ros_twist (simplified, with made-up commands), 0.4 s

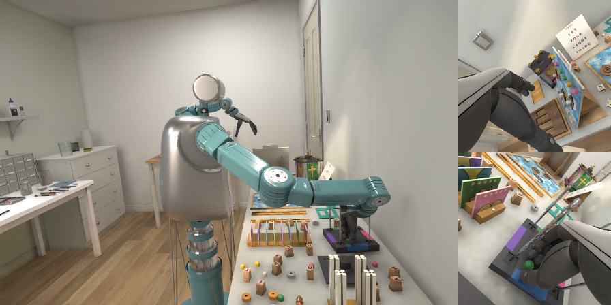R 465 -444 40, -9 0 -100, 23 97 -2, 22, tips 15 28 124, 21 65 125, 4 65 125. L 360 400 333, 0 0 -100, -99 17 0, 96, tips 15 12 123, 21 -106 124, 4 -106 125. Base. Camera -67 -1191 507, 19 97 -17, 98 -21 -8

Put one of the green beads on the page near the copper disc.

right_twist: {linear: {x: 0.000, y: 0.001, z: 0.001}, angular: {x: 0.00, y: 0.00, z: 0.00}}
right_gripper: {position: 0.007}
right_thumb: {thumb_x: 0.000, thumb_y: 0.015, thumb_z: 0.000}
right_index: {index_x: 0.000, index_y: -0.009, index_z: 0.000}
right_middle: {middle_x: 0.000, middle_y: -0.016, middle_z: 0.000}
left_twist: {linear: {x: 0.000, y: 0.000, z: 0.000}, angular: {x: 0.00, y: 0.00, z: 0.00}}
left_gripper: {position: 0.096}
left_thumb: {thumb_x: 0.000, thumb_y: 0.000, thumb_z: 0.000}
left_index: {index_x: 0.000, index_y: 0.000, index_z: 0.000}
left_middle: {middle_x: 0.000, middle_y: 0.000, middle_z: 0.000}
cmd_vel: {linear: {x: 0.000, y: 0.000}, angular: {z: 0.000}}
